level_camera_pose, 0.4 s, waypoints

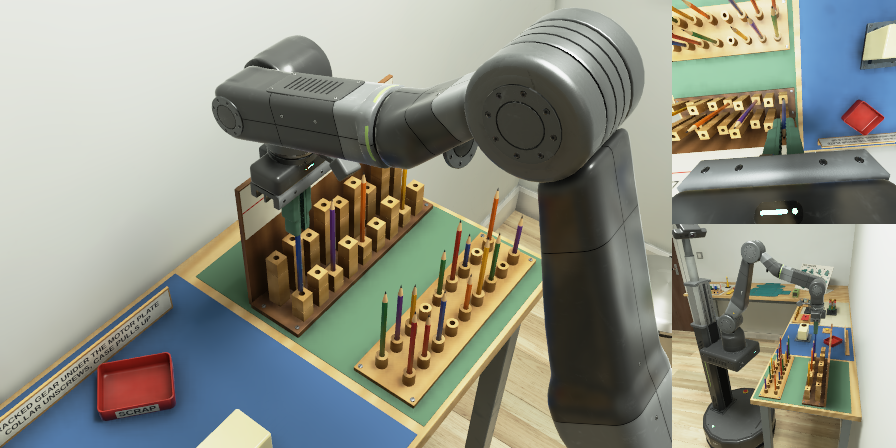R -56 701 734, 0 100 -1, -63 -1 -78, 6. Base. Camera 890, 0 69 72, 100 1 0
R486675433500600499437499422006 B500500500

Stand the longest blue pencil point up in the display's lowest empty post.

R486675434500600500437499422000
